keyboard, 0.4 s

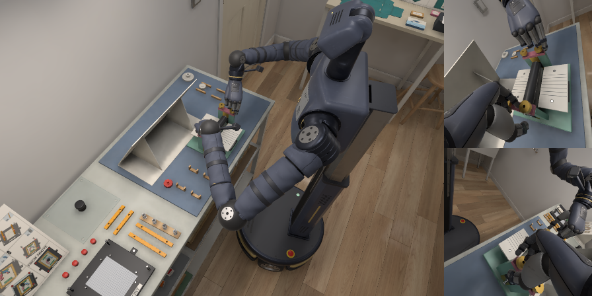R 101 1045 951, 0 100 0, -7 0 -100, 18, tips 15 24 124, 16 70 125, 6 43 74, -10 40 66, -22 40 59. L -18 1045 778, 0 100 0, 19 0 -98, 18, tips 15 -24 124, 15 -69 126, 6 -43 74, -10 -40 66, -22 -39 60. Base. Camera 1194, 3 82 57, 100 -4 0

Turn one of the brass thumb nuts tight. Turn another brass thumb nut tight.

R> a27 f1 s17 x2 thumb -1 0 0 L> d21 w23 x1 thumb 0 1 0 index 0 1 0
